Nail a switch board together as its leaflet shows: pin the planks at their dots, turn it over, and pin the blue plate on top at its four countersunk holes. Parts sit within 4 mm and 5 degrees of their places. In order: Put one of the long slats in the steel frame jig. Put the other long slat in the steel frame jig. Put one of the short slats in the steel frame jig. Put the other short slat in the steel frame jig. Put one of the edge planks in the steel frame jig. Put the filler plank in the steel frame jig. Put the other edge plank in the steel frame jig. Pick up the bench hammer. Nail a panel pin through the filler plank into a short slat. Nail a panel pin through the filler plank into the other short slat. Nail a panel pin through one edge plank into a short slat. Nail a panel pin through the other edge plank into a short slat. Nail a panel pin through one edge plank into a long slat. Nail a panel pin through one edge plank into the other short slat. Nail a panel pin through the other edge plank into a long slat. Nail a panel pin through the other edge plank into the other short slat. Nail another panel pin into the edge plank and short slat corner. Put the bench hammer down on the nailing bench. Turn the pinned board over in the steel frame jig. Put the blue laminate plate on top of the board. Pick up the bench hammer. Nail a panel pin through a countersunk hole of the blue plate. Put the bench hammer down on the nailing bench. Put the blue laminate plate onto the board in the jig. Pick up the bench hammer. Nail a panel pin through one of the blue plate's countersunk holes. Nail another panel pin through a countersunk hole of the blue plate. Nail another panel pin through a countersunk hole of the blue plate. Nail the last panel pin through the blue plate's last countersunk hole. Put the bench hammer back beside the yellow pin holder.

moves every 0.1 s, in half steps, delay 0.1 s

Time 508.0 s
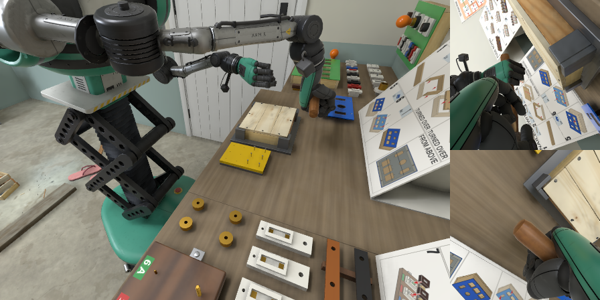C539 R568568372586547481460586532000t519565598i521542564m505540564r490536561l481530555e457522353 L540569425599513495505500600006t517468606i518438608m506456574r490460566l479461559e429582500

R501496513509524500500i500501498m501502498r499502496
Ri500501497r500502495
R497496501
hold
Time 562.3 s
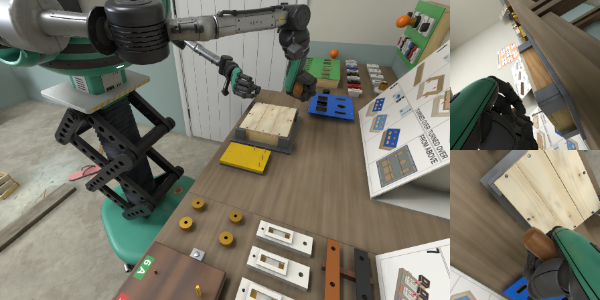C539 R562567392583555494449581527000t519565598i520542563m505540564r490536561l481529554e459519360 L526580429586517451549504587005t518467606i518438608m507457574r490459566l479461560e443552534

L528452565501498492500
L522464549502498495500
L514476532502498496500
hold
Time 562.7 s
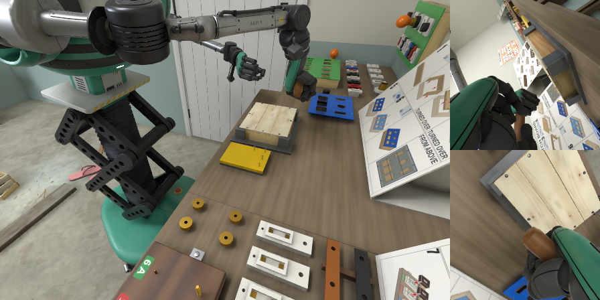C539 R562568392583555494449581527000t519565598i520542563m505540564r490536561l481529554e459519360 L532570442587513452548500588005t517467606i518438608m507457574r490459566l479461560e440545539

L501494503
hold
L498498499
R492496499506502501500
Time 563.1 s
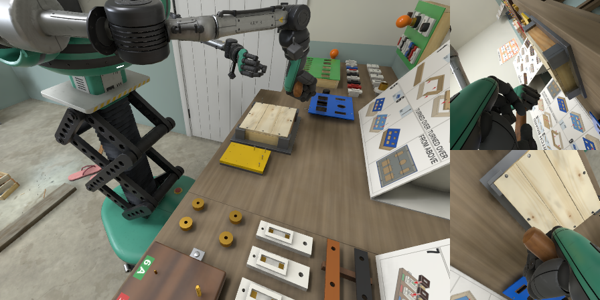C539 R562568392583555494449581527000t519565598i520542563m505540564r490536561l481529554e459519360 L533569444587513453548500588005t517467606i518438608m507457574r490459566l479461560e439545539

R463492495505510502500e493490451
R427486488504520502500e482486416
R393482480504528502500e471484396
R375480476504532502500e465486400
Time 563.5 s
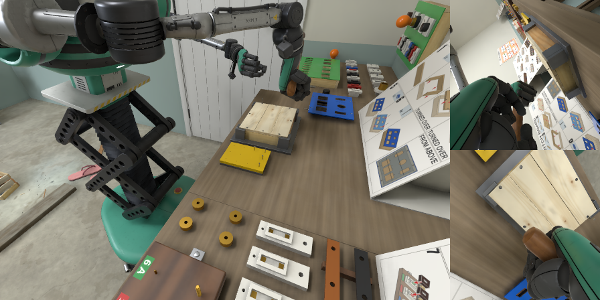C539 R555567390582555487450581530000t519565598i520542563m505540564r490536561l481529554e457518351 L533569444587513453548500588005t517467606i518438608m507457574r490459566l479461560e439545539

R367480475503536503500e462486411
R367478475503536503500
R371478474503536503500
R375478476503536503500
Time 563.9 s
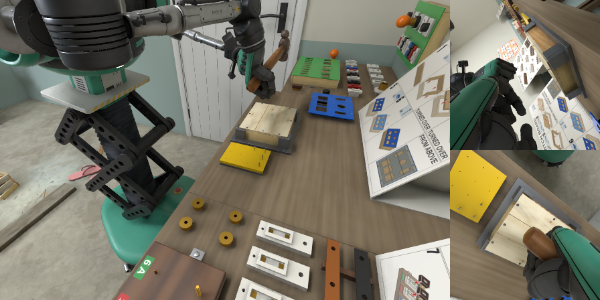C539 R530563385577555468457582539000t519565598i520542563m505540564r490536561l481529554e449514333 L533569444587513453548500588005t517467606i518438608m507457574r490459566l479461560e439545539

R391480479503532503500
R413482484504526502500
R448490490504518502500
R478508495501508503500
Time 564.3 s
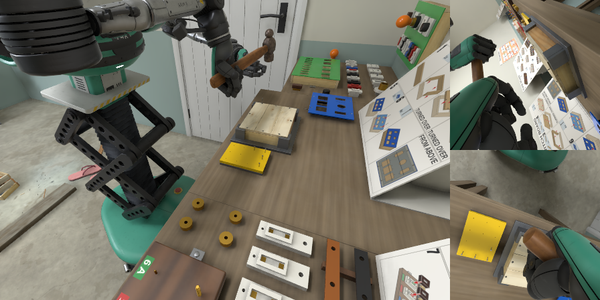C539 R507560380567556452464581546000t519565598i520542563m505540564r490536561l481529554e443512324 L533569444587513453548500588005t517467606i518438608m507457574r490459566l479461560e439545539

R486612483477502527500
R479706469457500549500e550570574
R489584486485500520500i501500500m501500500r500503497
R514380519531500470500i501499500r501503497
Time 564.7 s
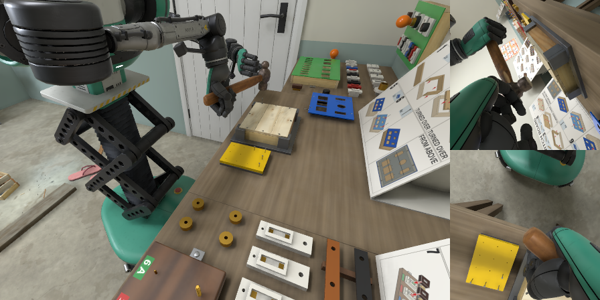C539 R502580376555559440451580534000t519565598i520542563m505540564r490536561l481528554e447519330 L533569444587513453547500588005t517467606i518438608m507457574r490459566l479461560e439545539

R506432507515500485500i502499499
R484610482478498525500m500500499r501502495
R488574488489500515500i501499498m499500498r500502494e515524522
R517384521528502471500i499499497m499501498 L506502501500500500500
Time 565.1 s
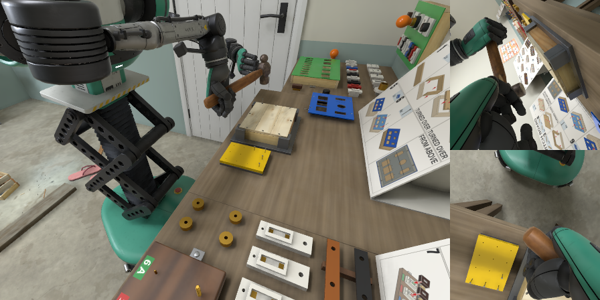C539 R501580376555559441451580535000t519565598i522541564m506540564r491536561l482529554e447520330 L532568444587512453548499588005t517467606i518438608m507457574r490459566l479461560e439545539

R509426508514502482500 L500498500
R484610482476498525500i498501500m501501500r499503497 L494496499
R484586486485498520500i498500499m501501499r498503498
R515388520527500473500m502502499e479456469
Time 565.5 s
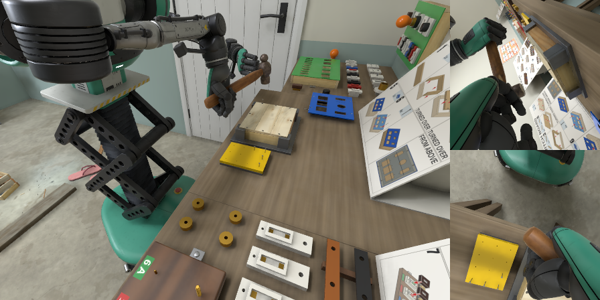C539 R502580376555559441452580535000t519565598i521541564m505540564r491535561l482529553e447519330 L532568444587512453548499588005t517467606i518438608m507457574r490459566l479461560e439545539

R510412511520502480500i499500498m502502498
R487598485480500522500i500500497r499502495
R481604483481500522500i501499496m501502497r500502494
R513404515522500475500e480462471
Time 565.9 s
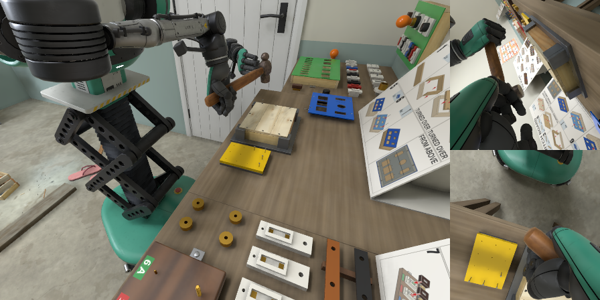C539 R502580376555559442452580536000t519565598i520542564m506541564r490536561l481528553e447519330 L532568444587512453548499588005t517467606i518438608m507457574r490459566l479461560e439545539

R514388513525500474500i501500500m499499500r500503497
R490570489485500515500m498500500r501503497
R478626481476500529500i500499499m497500500r501503497
R507446510515500487500m497500499r501503496
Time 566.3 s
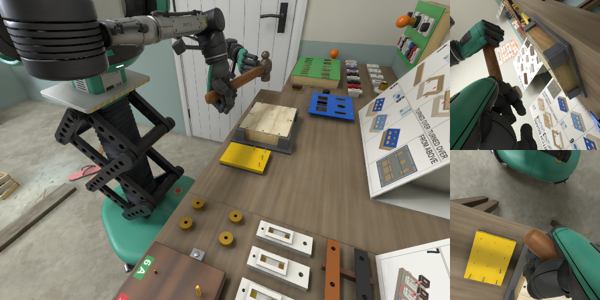C539 R502578377557559443454581537000t519565598i521542564m505540564r490536561l481528553e446518329 L532568444587512453548499588005t517467606i518438608m507457574r490459566l479461560e439545539

R516370518529500469500i499498497m499500498r500502495
R496526494493500506500i499499497m501501497r500502494e512506518
R478632480474498530500e532544551
R501492503503500497500i500500499m503501499r499503497
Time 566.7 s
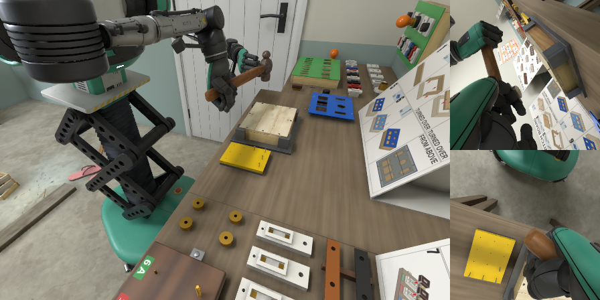C539 R503575377558559444456581539000t519565598i520542564m504540564r491536561l482528553e446517328 L533568444587512453548499588005t517467606i518438608m507457574r490459566l479461560e439545539

R520336524537502460500m503501499r498503497
R514366517529502469500i501500499m503502499r497503497
R510472507510496491500m503502499
R553524508502484501500i501499498m501502499r498502495
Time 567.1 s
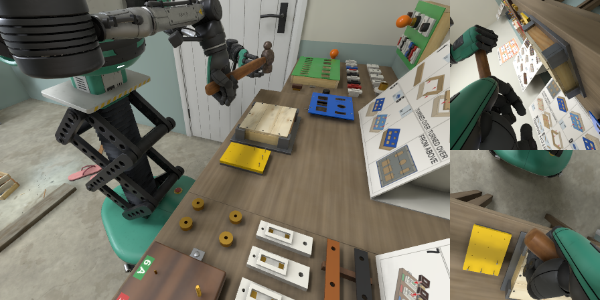C539 R504564379563557448463581545000t519565598i521542564m506540564r490536561l482529554e443513325 L533569444587512453548499588005t517467606i518438608m507457574r490459566l479461560e439545539

R606508522504472495500r499502494
R630496528510466491500
R631494531513462490500
R630492528516462489500e534506556
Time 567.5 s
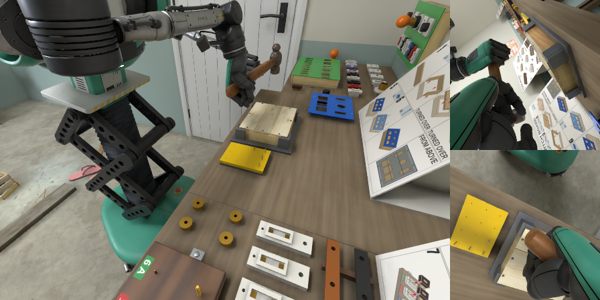C539 R521568382570558458456581538000t519564598i521542563m507540564r490536561l481529554e449515332 L533569444587513453548500588005t517467606i518438608m507457574r490459566l479461560e439545539

R630492528516462489500
R626492527515464491500
R613494525515468491500
R588494519512474492500
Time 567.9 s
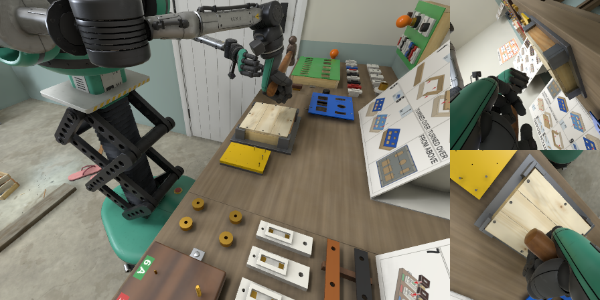C539 R548568388580557480450581531000t519564598i521542563m507540564r490536561l481529554e456517346 L533569444587513453548499588005t517467606i518438608m507457574r490459566l479461560e439544539

R560492513511482494500
R529492508
R507494503508496497500
hold
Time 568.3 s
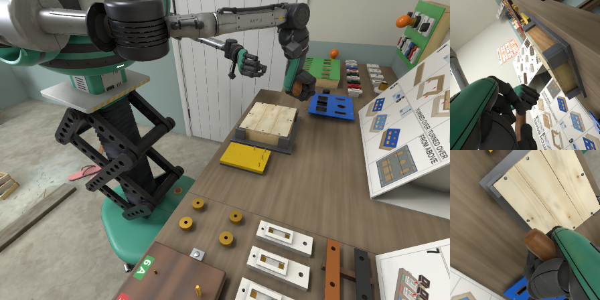C539 R561567392583555492448581527000t519564598i521542563m507540564r490536561l481529554e459518360 L533569444587513453548499588005t517467606i518438608m507457574r490459566l479461560e439545539

R498496499
hold
R473496497506508501500
R433500488503518503500
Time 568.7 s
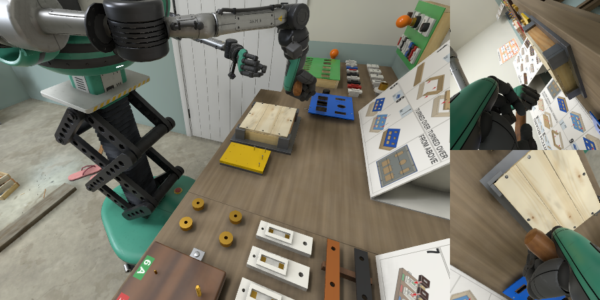C539 R562567392584554493449582527000t519564598i521542563m507540564r490536561l481529554e459518359 L533569444587513453548499588005t517467606i518438608m507457574r490459566l479461560e439545539

R396502479501526507500e477490403
R376502474500532509500e471486407
R367500475500534509500
R364502476500536509500
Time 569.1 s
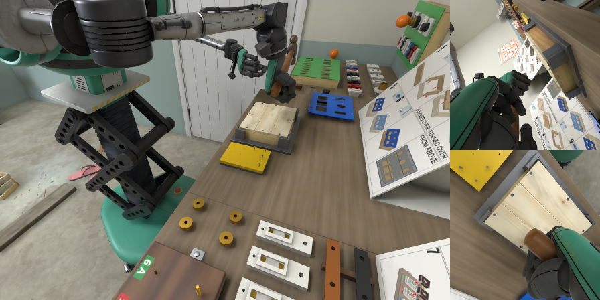C539 R544568388580557478451581532000t519564598i521542563m507540564r490536561l481529554e455516343 L533569444587512453548499588005t517467606i518438608m507457574r490459566l479461560e439545539

R367502475499536508500
R371502474499536508500
R386502476499532508500
R406500481501528507500
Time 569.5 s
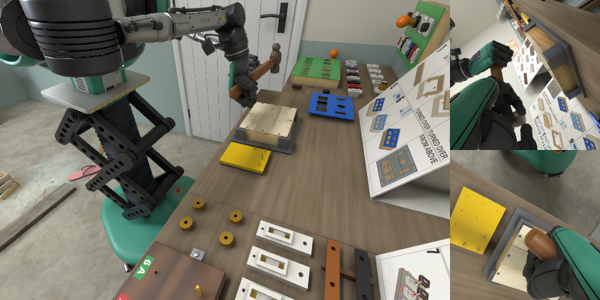C539 R517569382569559458456580540000t519564598i521542563m507540564r490536561l481529554e447515330 L533569444587512453548500588005t517467606i518438608m507457574r490459566l479461560e439545539

R444478493507518499500
R481452505516510489500e487478485
R491536492496504509500
R473676462465500541500
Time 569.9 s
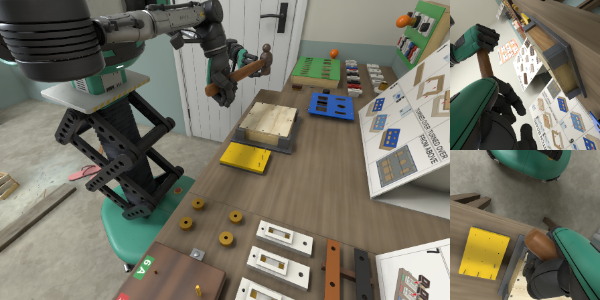C539 R504566380563560450461580546000t519564598i521542563m507540564r490536561l481529554e444514325 L533569444587512453548499588005t517467606i518438608m507457574r490459566l479461560e439545539

R481620474477498527500i499500500m498500500r501503498
R515404522524500475500m497500500
R512404518523502477500i498500499m497499499r502503497e486460477
R483588479482500521500i498500498m498500498e522528536
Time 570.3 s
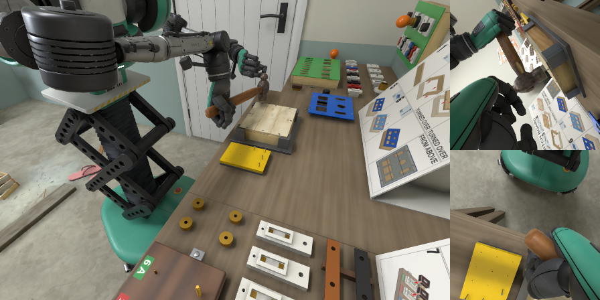C539 R503577378557561445453579540000t519565598i521542564m505540564r490536562l482529555e446518328 L534569444587513453548500588005t517467606i518438608m507457574r490459566l479461560e439545539

R479602478481498522500i499499497m500500497r500502495
R517406521524500475500i500498497m502500497r499502494
R514404517521500477500
R483588479482500521500i501501500m502501500r498502496
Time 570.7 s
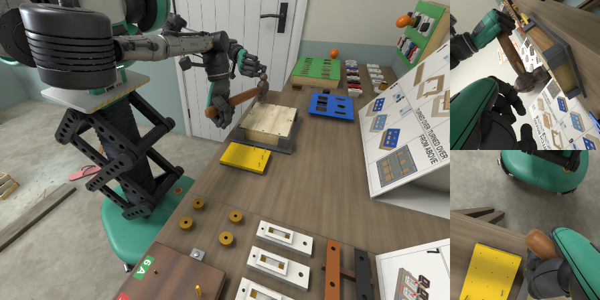C539 R503578378557562445453579540000t519564598i520541563m504539564r491536561l482529555e446517327 L533569444587513453548500588005t517467606i518438608m507457574r490459566l479461560e439545539

R477600479481500522500i502501499m502502500e519536530
R516406522524500475500m502503500r498502496e485462478
R516404518521500477500i501500498m502503499
R485588480482498521500i500499498r499502495
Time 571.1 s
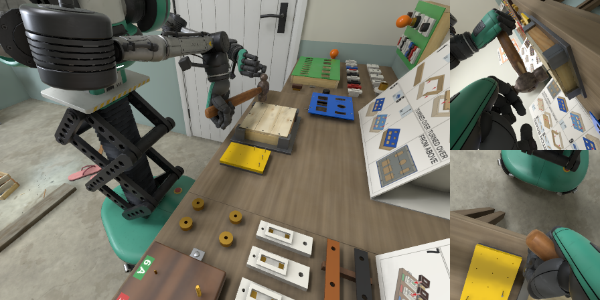C539 R503578378557561445454579540000t519565598i521542564m506540564r490536562l481529555e446517328 L533569444587513453548500588005t517467606i518438608m507457574r490459566l479461560e439545539

R479600478481500522500i499498497m500502498r500502495
R516406522524500475500e486464481
R516404518521500477500e486458477
R484586482482498521500i499500500m498499500r501503497e522532536
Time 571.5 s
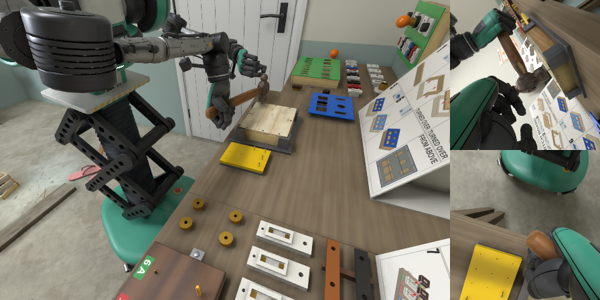C539 R503578378557562445453579540000t519565598i521542563m506541564r490536561l481529555e446518328 L533569444587513453548500588005t517467606i518438608m507457574r490459566l479461560e439545539

R477600479481500522500r501503497
R515404522524502475500i500500499m498499499r501503497
R514404517521502477500i500499498m499499498r501502495
R485588480482498521500i500499497m500500497
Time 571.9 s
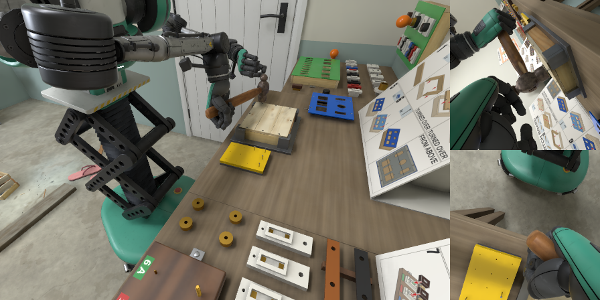C539 R502578378556562445453579540000t519565598i520542564m504539564r491536562l482529555e446517328 L533569444587513453548500588005t517467606i518438608m507457574r490459566l479461560e439545539

R478600480481498522500m502501497r499502494e519534530
R517406521524500475500
R516404518521502477500i500500499m501501500r499502497
R485588480482500521500m501502500r499503497
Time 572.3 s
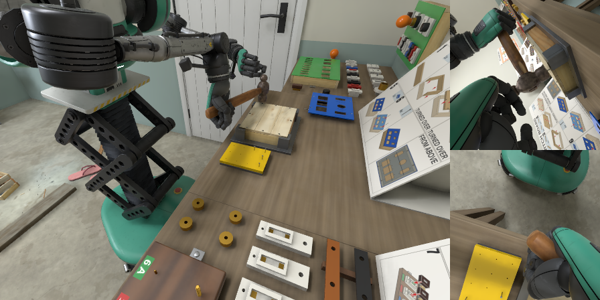C539 R503578378557562445453579540000t519564598i521541563m505539564r491536561l482529555e446517328 L533569444587513453548500588005t517467606i518438608m507457574r490459566l479461560e439545539

R478600480481500522500m501502500
R517406521524500475500r499503496e483462475
R516406518521500477500i500499497m501502498
R484588482480498520500r499502494
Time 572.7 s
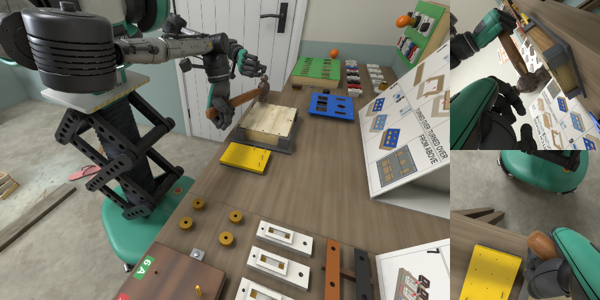C539 R503578378556562445453579540000t519565598i521542564m506540564r490536562l482529555e446518328 L533569444587513453548500588005t517467606i518438608m507457574r490459566l479461560e439545539

R477602479481500522500
R515406522524500475500i500500499m499499499r500503496e485466478
R514404517520502478500i500499499r501503496
R485588480482498521500m498499499
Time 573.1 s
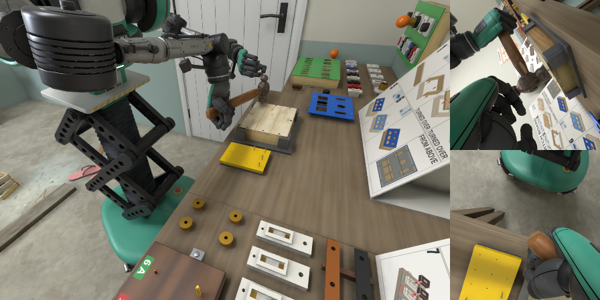C539 R503579378557562445453579540000t519565598i521542563m506540564r490536561l481529555e446518328 L533569444587513453548500588005t517467606i518438608m507457574r490459566l479461560e439545539

R479600478483500523500i499499498r501502495
R516408522524500475500i499499497m500501498e483466475
R515404520521500477500m502501497r500502494
R484588482480498520500i501500500m502501500r499503497
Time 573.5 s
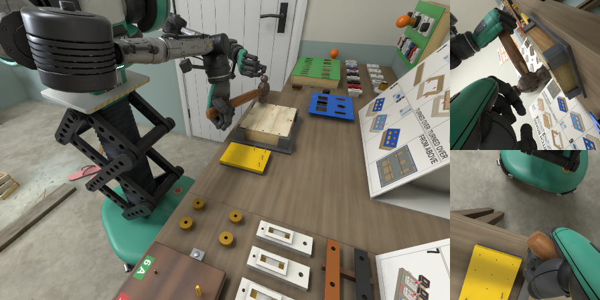C539 R503579377556562445453579540000t519564598i520542563m504539564r491536561l482529555e446518328 L533569444587513453548500588005t517467606i518438608m507457574r490459566l479461560e439545539

R477602479481500522500m502501500r498503497
R517408521524502475500i501500499m502502500r498503497e483466475
R517406516521502477500m501502499r498502496
R485588480482500521500i499500497r499502495
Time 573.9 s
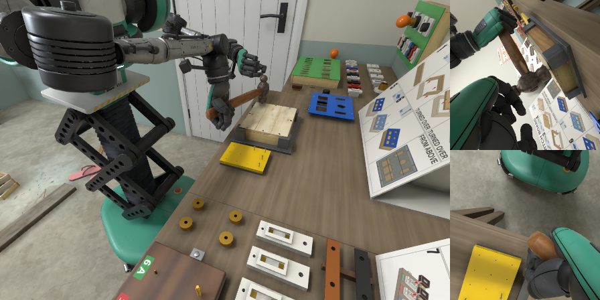C539 R503579378557562445453579540000t519565598i521542564m506540564r490536562l482529555e446518328 L533569444587513453548500588005t517467606i518438608m507457574r490459566l479461560e439545539

R476602481483498523500i499499497m500502498r499502494
R516406522524500475500e485464478
R516404518520500478500i500499500m499499499r501503497
R485588480480500520500
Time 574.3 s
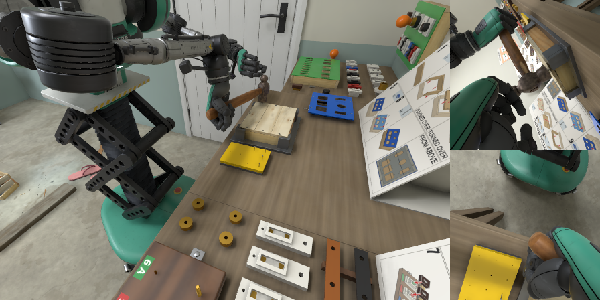C539 R503579378557562446453579541000t519565598i521542563m506540564r489536561l481529555e446518328 L533569444587513453548500588005t517467606i518438608m507457574r490459566l479461560e439545539

R477602479481500522500i500499499m499499499r502503497
R516404522524500475500i500499498r502503496
R527330534537502460500i500499497m500501498r501502495e471434457
R510420517520500478500r500502494
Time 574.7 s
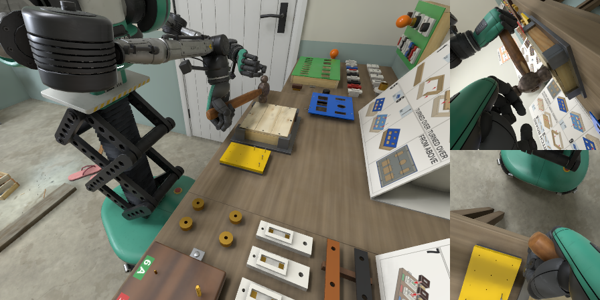C539 R503579378557562445453579540000t519565598i521542564m505539564r492536562l482529555e446518328 L533569444587513453548500588005t517467606i518438608m507457574r490459566l479461560e439545539

R526514505504490500500
R584516513504476500500i499500500m501501500r498502497
R625496524510468493500r497503497
R634492528513464490500i499500499m502501499r496502497
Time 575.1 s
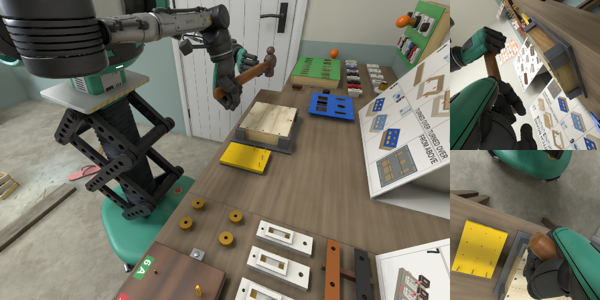C539 R511570381565561454456579543000t519565598i521542563m505540564r491536561l482529554e446515328 L533569444587512453548499588005t517467606i518438608m507457574r490459566l479461560e439545539

R632490527514464489500i500499498m502502499r496502496
R632490527516464489500r497502495
R629490526515464491500i501498497m501502498r499502494
R624490526515464491500
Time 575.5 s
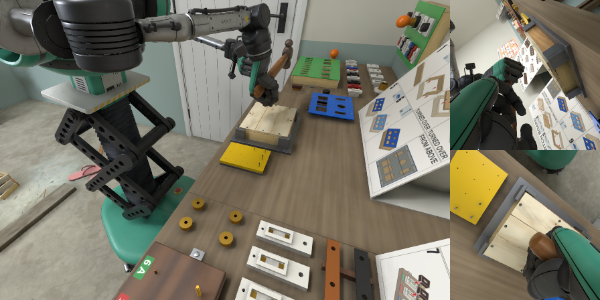C539 R539570387575560474450579536000t519565598i520542564m506540564r489536561l481529554e454517341 L533569444587513453548499588005t517467606i518438608m507457574r490459566l479461560e439545539

R602492521513470490500
R578492517512478492500
R544492510509488495500
R517494505508494497500
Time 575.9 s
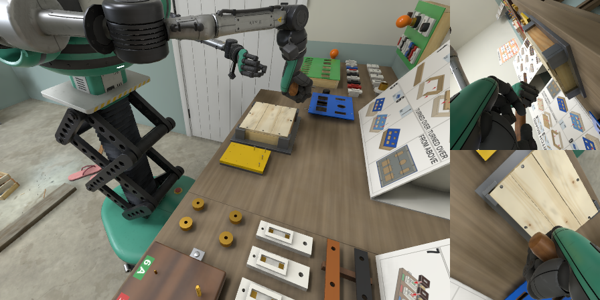C539 R560569391581558492446579529000t519564598i521542563m506540564r489536561l481529554e459519360 L533569444587513453548499588005t517467606i518438608m507457574r490459566l479461560e439545539

hold
hold
hold
R467500495504508500500e495496447
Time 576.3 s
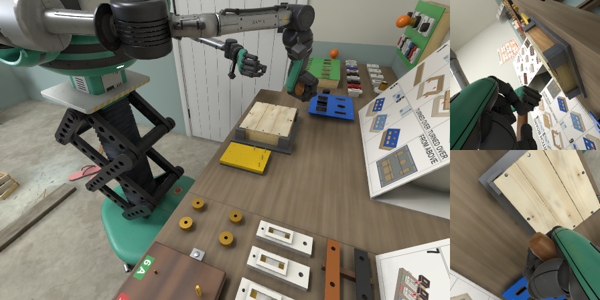C539 R563568392582557495446579528000t519564598i521542563m506540564r489536561l481529554e460518364 L533569444587513453548499588005t517467606i518438608m507457574r490459566l479461560e439545539

R437502490504516502500e487494409
R406504481502522501500e476494389
R384506476501528503500e470496393
R370504474501534503500e464490402
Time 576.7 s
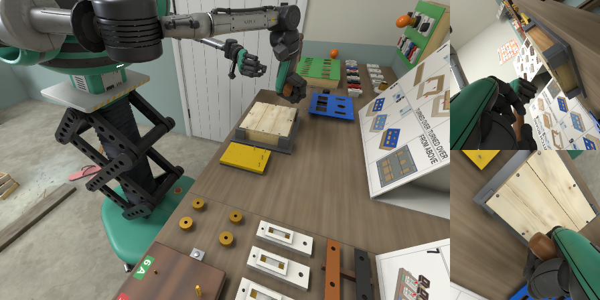C539 R552569390581557486449580531000t519564598i521542563m506540564r489536561l481529554e457517350 L533569444587513453548500588005t517467606i518438608m507457574r490459566l479461560e439544539

R363508473500536504500e463492416
R366506472498536504500e464494432
R370504474498536504500
R381504477499532502500
